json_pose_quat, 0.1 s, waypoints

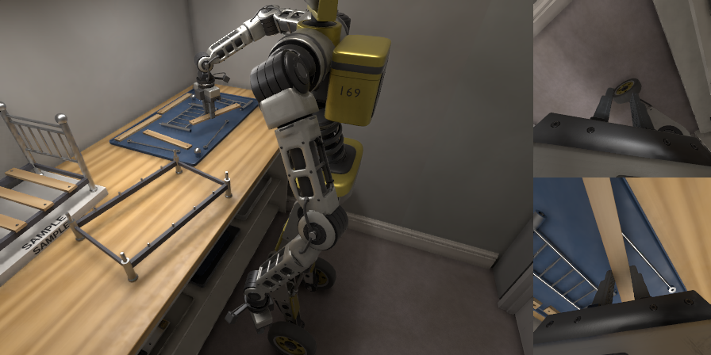R 508 -200 876, 2 -1 -100, -92 40 -2, 28. L 50 349 512, 0 0 -100, 71 -71 0, 30. Base. Camera -146 754 1430, 31 -73 -62, -92 -39 0
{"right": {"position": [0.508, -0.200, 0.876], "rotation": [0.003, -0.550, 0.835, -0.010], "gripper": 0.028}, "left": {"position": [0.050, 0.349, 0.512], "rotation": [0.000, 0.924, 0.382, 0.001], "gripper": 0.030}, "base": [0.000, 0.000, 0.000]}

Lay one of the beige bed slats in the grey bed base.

{"right": {"position": [0.487, -0.208, 0.912], "rotation": [0.007, -0.343, 0.939, -0.020], "gripper": 0.000}, "left": {"position": [0.049, 0.350, 0.512], "rotation": [0.000, 0.926, 0.377, 0.000]}}
